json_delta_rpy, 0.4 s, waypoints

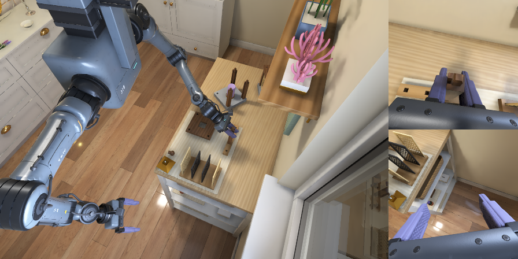R 212 -456 1062, 58 24 -77, 37 -93 -1, 94. L 554 98 941, 75 -14 -64, -19 -98 0, 26. Base. Camera 507 -608 2045, -13 52 -84, 97 23 -2

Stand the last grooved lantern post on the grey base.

{"right": {"position": {"x": 0.0, "y": 0.1, "z": 0.0}}, "left": {"position": {"x": -3.4, "y": 4.3, "z": 30.7}, "rotation": {"roll": 0.0, "pitch": 0.0, "yaw": -1.0}, "grip": 0.00}, "base": {"forward": 0.0, "left": -0.1, "turn_left": 0.0}}
